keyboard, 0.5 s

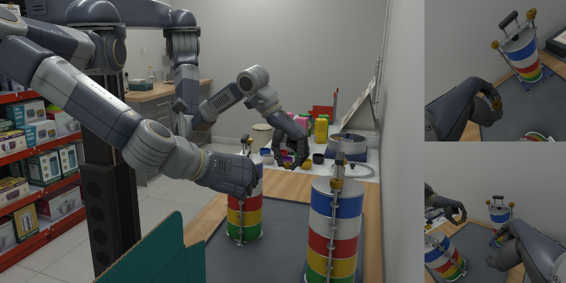R 48 288 656, 20 70 69, 98 -9 -20, 24, tips 15 19 125, 15 74 125, 6 43 74, -10 40 66, -21 39 59. L 191 318 850, -5 100 2, -92 -6 39, 17, tips 15 -31 124, 24 -63 125, 6 -64 125, -10 -43 56, -22 -41 51. Base. Camera 575, -1 29 96, 100 2 0

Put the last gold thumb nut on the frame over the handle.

R> x1 L> a98 r62 w7 q10 x15
